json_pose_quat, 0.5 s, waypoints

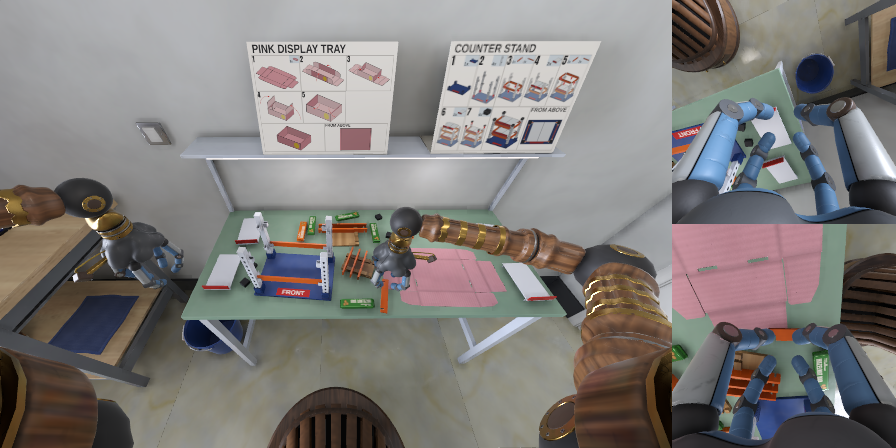R 528 -181 63, 0 1 -100, -58 81 1, 43, tips 0 -32 178, 30 0 178, 0 30 178, -30 0 178. L 476 519 187, 0 0 -100, -42 91 0, 47, tips 0 33 179, 33 0 179, 0 -33 179, -33 0 179. Base. Head 0 46. Camera 116 1 765, 70 0 -72, 0 -100 0
{"right": {"position": [0.528, -0.181, 0.063], "rotation": [0.000, -0.307, 0.952, 0.003], "gripper": 0.043, "thumb": [0.000, -0.032, 0.178], "index": [0.030, 0.000, 0.178], "middle": [0.000, 0.030, 0.178], "ring": [-0.030, 0.000, 0.178]}, "left": {"position": [0.476, 0.519, 0.187], "rotation": [0.001, -0.216, 0.976, 0.001], "gripper": 0.047, "thumb": [0.000, 0.033, 0.179], "index": [0.033, 0.000, 0.179], "middle": [0.000, -0.033, 0.179], "ring": [-0.033, 0.000, 0.179]}, "base": [0.000, 0.000, 0.000], "head": [0.000, 0.799]}

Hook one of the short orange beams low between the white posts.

{"right": {"position": [0.531, -0.183, 0.059], "rotation": [0.001, -0.304, 0.953, 0.002], "gripper": 0.055, "thumb": [0.000, -0.037, 0.178], "index": [0.036, 0.000, 0.178], "middle": [0.000, 0.037, 0.179], "ring": [-0.037, 0.000, 0.178]}, "left": {"position": [0.475, 0.520, 0.188], "rotation": [0.002, -0.216, 0.976, 0.001], "thumb": [0.000, 0.034, 0.179], "index": [0.033, -0.001, 0.179], "ring": [-0.034, 0.001, 0.179]}, "head": [-0.003, 0.802]}
